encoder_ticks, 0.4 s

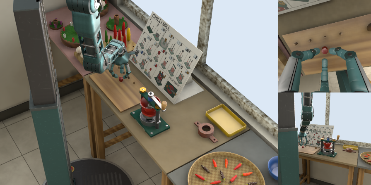R joints -63 4 72 9 -36 166, 243 336 52, 0 0 -100, -32 -95 -1, 31, tips 0 -24 152, 21 12 152, -20 12 153. Torso joints 826. Base. Camera 38 -1448 1590, 12 72 -68, 99 -17 0
1337,2091,2864,2156,1640,3932,31,0,-24,152,21,12,152,-20,12,153,826,0,0,2048

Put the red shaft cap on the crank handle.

1338,2110,2784,2174,1700,3909,21,0,-18,152,17,10,152,-15,8,153,826,0,0,2048
